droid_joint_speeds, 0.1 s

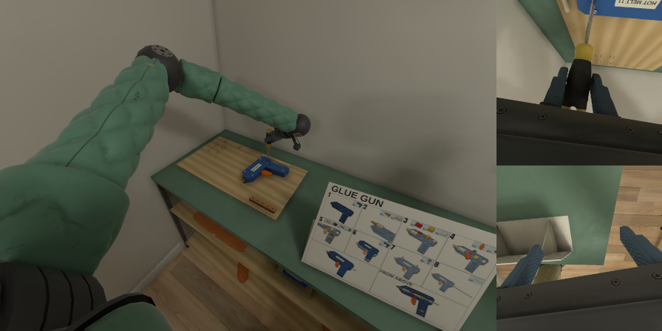R joints 101 81 -89 110 -84 100 -150, 644 -560 1168, 0 0 -100, 0 -100 0, 110. L joints 103 25 -122 93 60 -91 -51, 903 190 996, 42 62 -66, -83 55 0, 33. Torso joints 712. Base. Head 20 40. Camera 141 24 1480, 71 26 -65, 34 -94 -1

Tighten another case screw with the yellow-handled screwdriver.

[-0.01, 0.01, 0.00, 0.01, 0.00, -0.01, 0.00, 0.00, 0.05, -0.08, -0.05, -0.08, 0.17, -0.10, 0.17, 0.83, 0.008, 0.000, 0.000, 0.00, 0.00, 0.00]
